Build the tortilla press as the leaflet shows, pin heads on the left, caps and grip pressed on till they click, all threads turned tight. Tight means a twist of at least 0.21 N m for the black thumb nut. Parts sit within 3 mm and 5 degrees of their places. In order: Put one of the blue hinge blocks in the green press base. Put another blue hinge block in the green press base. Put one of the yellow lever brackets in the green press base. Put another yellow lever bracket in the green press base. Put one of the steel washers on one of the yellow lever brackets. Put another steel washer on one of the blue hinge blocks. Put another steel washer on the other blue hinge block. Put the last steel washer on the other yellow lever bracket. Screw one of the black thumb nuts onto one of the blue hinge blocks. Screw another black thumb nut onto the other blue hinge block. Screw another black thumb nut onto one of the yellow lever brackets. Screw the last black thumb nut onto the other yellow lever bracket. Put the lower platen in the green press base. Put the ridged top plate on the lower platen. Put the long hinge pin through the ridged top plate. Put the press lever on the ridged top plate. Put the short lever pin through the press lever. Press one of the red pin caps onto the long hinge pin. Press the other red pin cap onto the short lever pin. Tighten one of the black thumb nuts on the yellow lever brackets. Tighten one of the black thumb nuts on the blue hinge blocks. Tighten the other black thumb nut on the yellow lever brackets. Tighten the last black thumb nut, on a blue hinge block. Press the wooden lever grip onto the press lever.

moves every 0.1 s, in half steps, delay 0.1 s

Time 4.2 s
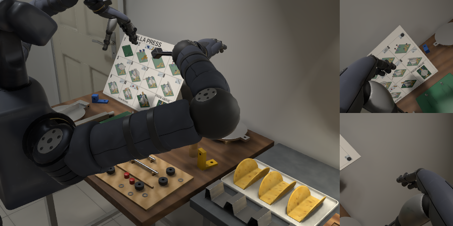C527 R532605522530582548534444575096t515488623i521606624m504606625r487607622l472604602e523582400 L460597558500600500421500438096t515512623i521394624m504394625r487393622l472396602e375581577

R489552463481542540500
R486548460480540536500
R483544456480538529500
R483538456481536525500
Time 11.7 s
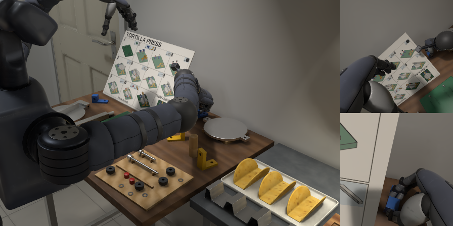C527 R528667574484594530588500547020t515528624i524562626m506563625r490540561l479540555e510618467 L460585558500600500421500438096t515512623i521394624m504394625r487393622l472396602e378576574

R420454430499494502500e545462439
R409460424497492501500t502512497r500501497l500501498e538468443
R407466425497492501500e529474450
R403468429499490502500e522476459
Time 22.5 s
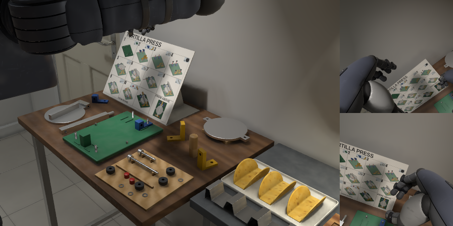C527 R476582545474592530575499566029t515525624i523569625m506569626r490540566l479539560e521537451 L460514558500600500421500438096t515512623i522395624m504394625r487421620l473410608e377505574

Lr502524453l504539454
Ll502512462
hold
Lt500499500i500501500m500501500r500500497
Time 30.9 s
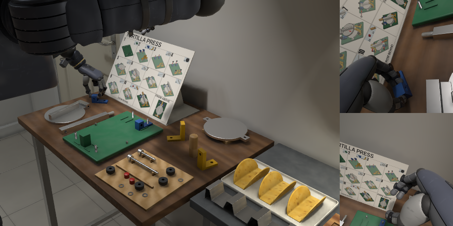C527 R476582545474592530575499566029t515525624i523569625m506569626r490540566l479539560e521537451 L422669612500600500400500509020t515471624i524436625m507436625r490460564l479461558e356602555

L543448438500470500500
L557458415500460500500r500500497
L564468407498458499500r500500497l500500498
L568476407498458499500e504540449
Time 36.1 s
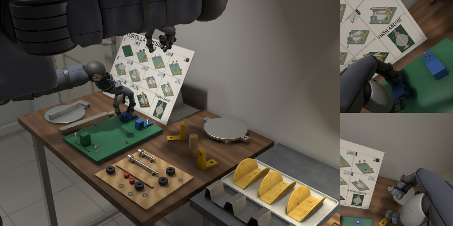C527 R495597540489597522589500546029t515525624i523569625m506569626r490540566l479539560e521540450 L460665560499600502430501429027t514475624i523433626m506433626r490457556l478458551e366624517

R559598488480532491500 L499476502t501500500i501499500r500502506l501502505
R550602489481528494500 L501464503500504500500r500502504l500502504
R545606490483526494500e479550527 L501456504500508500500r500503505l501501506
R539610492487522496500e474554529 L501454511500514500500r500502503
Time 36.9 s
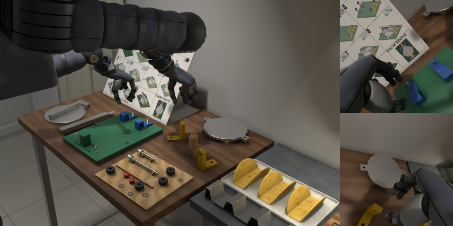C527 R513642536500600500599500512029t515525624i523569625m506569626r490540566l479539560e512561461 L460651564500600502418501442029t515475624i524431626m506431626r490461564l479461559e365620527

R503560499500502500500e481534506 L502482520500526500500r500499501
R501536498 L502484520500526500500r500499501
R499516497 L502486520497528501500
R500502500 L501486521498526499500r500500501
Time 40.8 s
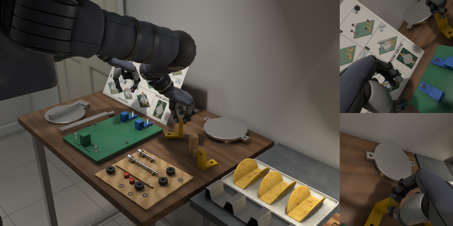C527 R512656535500600500599500515010t515533624i524558626m507557626r491540561l479540556e507572463 L461646574500600500403500477029t515475624i524431626m506431626r490460566l479461559e363611546

R430460477500440500500r500500497l500500498e539454471
R422470475500436500500
R420476476499436502500r499501498l500500498e524486470
R420478476499436502500e522498465
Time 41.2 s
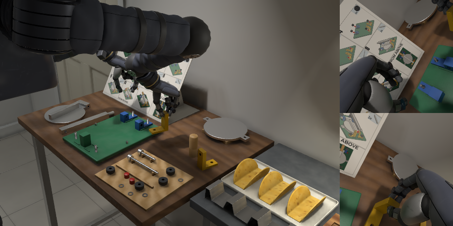C527 R497648531501600500583499555009t515533624i524558626m507557626r491540558l479540553e514563457 L461646573500600500403500477029t515475624i524431626m506431626r490460566l479461559e363611546

R420482476499434502500e518496472
R420484476500434500500r500501499l500501498e516502471
R420486476500436500500e511502478
R420488476499436502500e507488492
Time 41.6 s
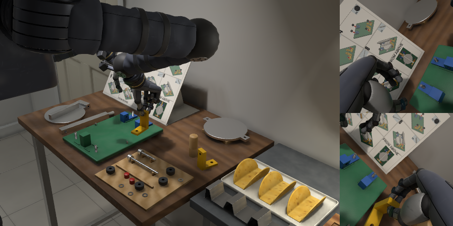C527 R479644525501600500548499588009t515533624i524558626m507557626r490541557l479541552e518563451 L461646574500600500403500477029t515475624i524431626m506431626r490460566l479461559e363611546

R419488478499436502500r500501499e506476502
R421490477499436502500 L500500500
R421492477499436502500e499494504
R421494477500436500500e497504503
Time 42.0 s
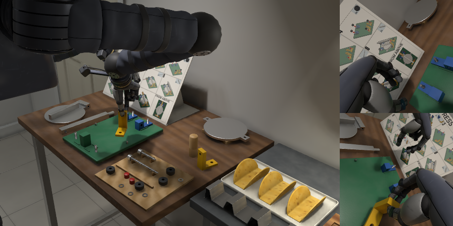C527 R462642520501600500501500600009t515533624i524558626m507557626r490542556l478541551e519559450 L461646574500600500403500477029t515475624i524431626m506431626r490460566l479461559e363611546

R421496477500434500500e494514504
R425496478499434502500e493512508
R431498480499438502500e489500520
R439500482500444500500e484490530
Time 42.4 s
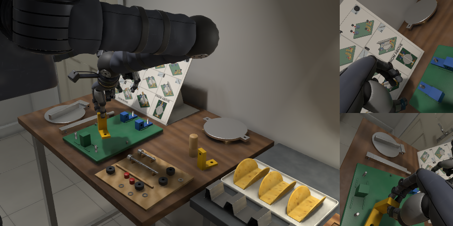C527 R446641516500600500455500589009t515533624i524558626m507557626r490542556l478541551e518561452 L461646573500600500403500477029t515475624i524431626m506431626r490460566l479461559e363611546

R452506486500454500500e484490529
R465508491500468500500e488504517
R479508493500480500500e493508508
hold
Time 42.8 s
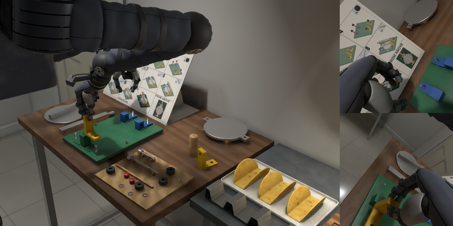C527 R436642513500600500430500572009t515533624i524558626m507557626r490542556l478541551e515560457 L461646574500600500403500477029t515475624i524431626m506431626r490460566l479461559e363611546

hold
hold
hold
R497502501502500501500
R497506501504498499500
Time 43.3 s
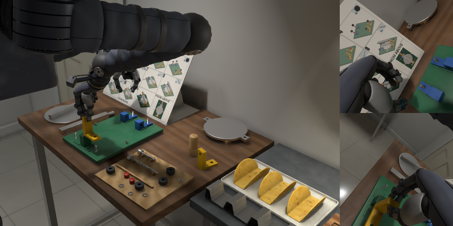C527 R436643513500600500429500570009t515533624i524558626m507557626r490542556l478541551e515561457 L461646573500600500403500477029t515475624i524431626m506431626r490460566l479461559e363611546

R497508501506496500500
R499508502504496499500
R499510502
R499512502
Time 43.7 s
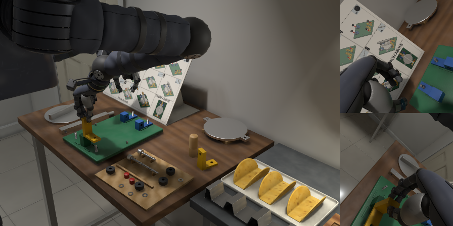C527 R435644513500600504427498569009t515533624i524558626m507557626r490542556l478541551e515563457 L461646573500600500403500477029t515475624i524431626m506431626r490460566l479461559e363611546

R498512499
R498510499
R499510502
R499510502
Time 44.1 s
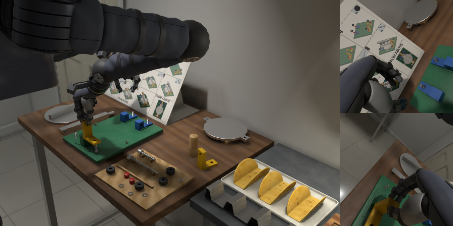C527 R435647513501600504427498568009t515533624i524558626m507557626r490542556l478541551e514565457 L461646574500600500403500477029t515475624i524431626m506431626r490460566l479461559e363611546

R498510499
R498510499e498518493
R500510500e499522489
R502510501e499522489
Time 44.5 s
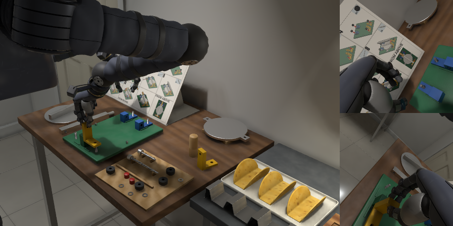C527 R435649514500600504427498568009t515533624i524558626m507557626r490542556l478541551e513568457 L461646574500600500403500477029t515475624i524431626m506431626r490460566l479461559e363611546

R501508498
R501504498
hold
hold
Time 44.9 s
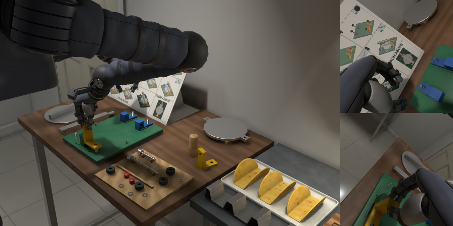C527 R435651514501600504427498568009t515533624i524558626m507557626r490542556l478541551e513571455 L461646573500600500403500477029t515475624i524431626m506431626r490460566l479461559e363611546

R499502497503500499500
R495506496506500494500
R496508494507500492500
R496508494509500490500
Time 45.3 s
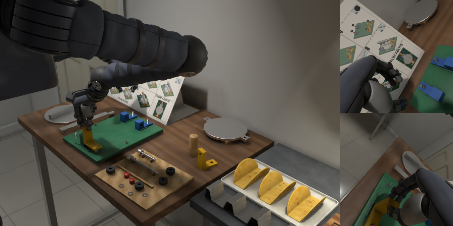C527 R434652513503600506427498568009t515533624i524558626m507557626r490542556l478541551e513573454 L461646574500600500403500477029t515475624i524431626m506431626r490460566l479461559e363611546

R496510494509498490500
R493510496507498492500
R495510496506500494500
R497510497506500496500t502512497r499501499
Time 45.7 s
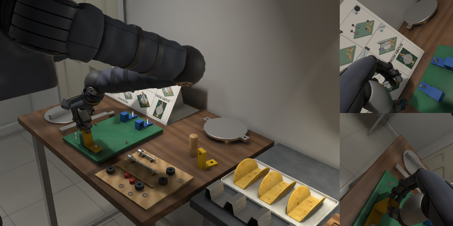C527 R434654513509599512426499568009t515533624i524558626m507557626r490542556l478541551e512578452 L461646573500600500403500477029t515475624i524431626m506431626r490460566l479461559e363611546

R499506497503500499500
R499502497497500501500
R502502501492500506500
R506502506488500511500
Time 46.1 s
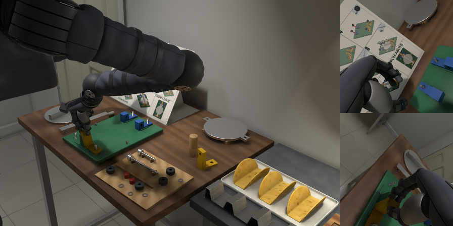C527 R433656512510599512426499568010t516533625i524558626m507557626r489543556l478542551e511581451 L461646573500600500403500477029t515475624i524431626m506431626r490460566l479461559e363611546

R510502509487500513500
R510504509491500510500
R506504506496500507500e501494503
hold
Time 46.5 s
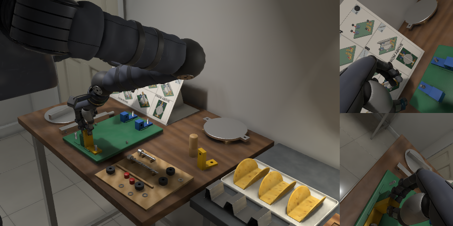C527 R435656514502600505426498568009t516533625i524558626m507557626r489543556l478542551e512575454 L461646574500600500403500477029t515475624i524431626m506431626r490460566l479461559e363611546

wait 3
Rt500507498i499496499m500496498
R500500500t500501500i500499500m500499500
Rt500499500i500501500m500501500
Rt500498500i500503500m500503500
Rt500497500i500504500m500504500
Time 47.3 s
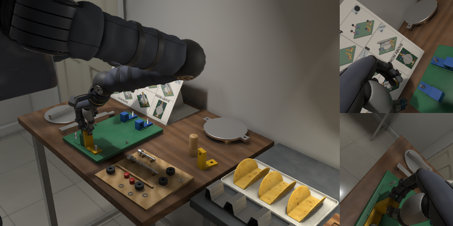C527 R435656514501600505427498568012t516531625i524558626m507557626r489543556l478542551e512575454 L461646573500600500403500477029t515475624i524431626m506431626r490460566l479461559e363611546

R503496499t500495500i500507500m500508500r500499501l500499501
R509474497500502500500t500493500i500508500m500509500r500499502
R525454494498510499500t500496499m500507499r500498506l500499504
R555456486498530499500r500499504l501499504
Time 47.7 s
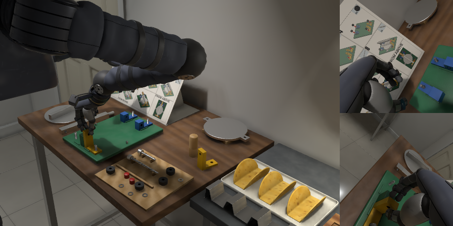C527 R436654514501600505427498568024t516526625i524565626m507565626r490542557l478541551e513574453 L461646574500600500403500477029t515475624i524431626m506431626r490460566l479461559e363611546

R583470479500550500500l501499506
R601480474499560502500t499500500r501498503
R607486474497562501500r501498503l500499504
R609492475498560499500r500499503l500500502
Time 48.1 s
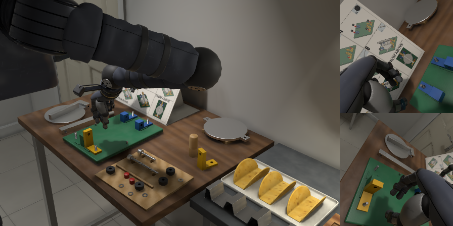C527 R452647510502600503452498588029t516525624i524568626m507569625r490540561l479539557e520576436 L461646574500600500403500477029t515475624i524431626m506431626r490460566l479461559e363611546

R607496476500560500500e511506413
R607498476500562500500r500500502
R609500475497562501500r500501502
R610502473497560501500
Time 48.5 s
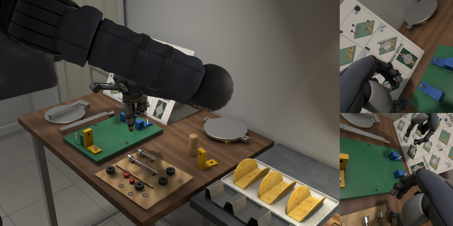C527 R475645504502600501496499600029t515525624i524568626m507569625r490539564l478539559e523578416 L461645574500600500403500477029t515475624i524431626m506431626r490460566l479461559e363611546

R609504475500560500500
R607506474500560500500e497500459
R607508476500560500500e499496470
R604512477500562500500
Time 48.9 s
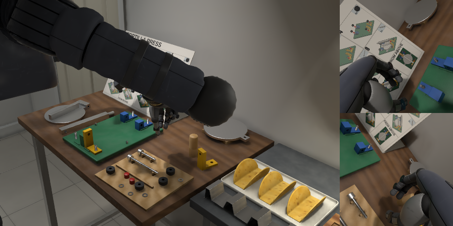C527 R499646498501600500540500592029t515525624i524568626m507569625r490540566l478539559e522579405 L461645573500600500403500477029t515475624i524431626m506431626r490460566l479461559e363611546

R600516478500560500500
R589518479499556502500
R576520481499550502500
R552524488500534500500
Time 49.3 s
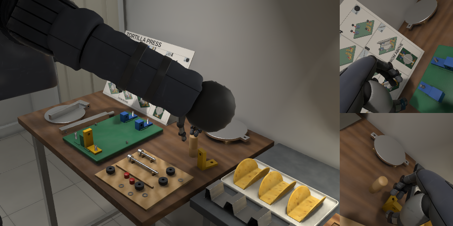C527 R520649494500600500576500565029t515525624i524568626m507569625r490540566l478539559e521580401 L461646573500600500403500477029t515475624i524431626m506431626r490460566l479461559e363611546

R532526493499520497500
R514516496
R503506499500502500500
hold
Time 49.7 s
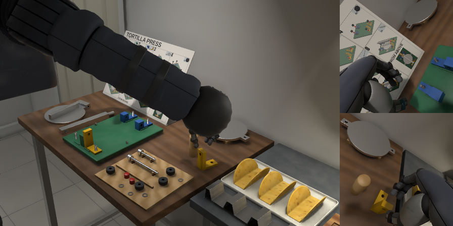C527 R528654491499600499586501550029t515525624i524568626m507569625r490540566l478539559e520583402 L461646574500600500403500477029t515475624i524431626m506431626r490460566l479461559e363611546

hold
R500512500501500498500
R499526502e498506508
R497534501
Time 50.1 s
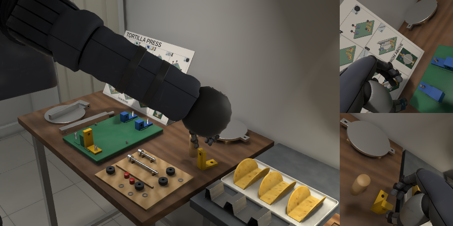C527 R528655491500600500586500550029t515525624i524568626m507569625r490540566l478539559e520583402 L461645573500600500403500477029t515475624i524431626m506431626r490460566l479461559e363611546

R500530500501498498500
R499520497
R500508500500500500500
R500500500
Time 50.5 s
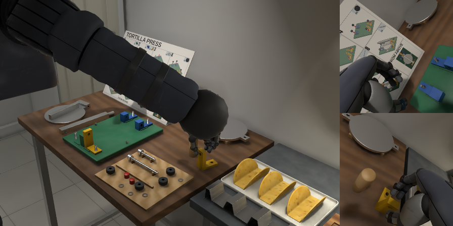C527 R528661491501600500586500551029t515525624i524568626m507569625r490540566l478539559e519585403 L461646574500600500403500477029t515475624i524431626m506431626r490460566l479461559e363611546

hold
Rt500504500i500494499m499496500
Rt500505500i500493499m499495500
Rt500505500i500494500m500495500
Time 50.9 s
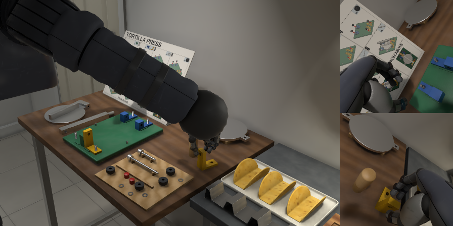C527 R528661492500600500586500551025t515526624i524566625m506567625r490540566l478539559e519585403 L461646574500600500403500477029t515475624i524431626m506431626r490460566l479461559e363611546

Rt500505500i500496500m500495500
Rt500504500i500496500m500495500
Rt500504500i500495500m500495500
Rt500504500i500495500m500495500
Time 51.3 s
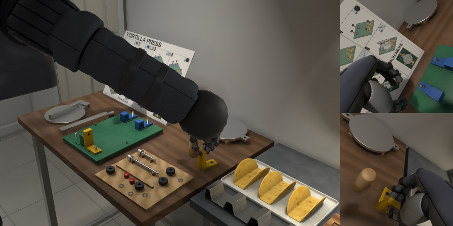C527 R528661491500600500586500551013t515532624i524560625m506560625r490540566l478539559e519585403 L461646573500600500403500477029t515475624i524431626m506431626r490460566l479461559e363611546

Rt500499500i499500500m500495500
Rt500504499i499498499m500499499
Rt501509497i499497498m500498498r500500498l501500499
Rt501514496i499494498m500497498r500500497l501500497
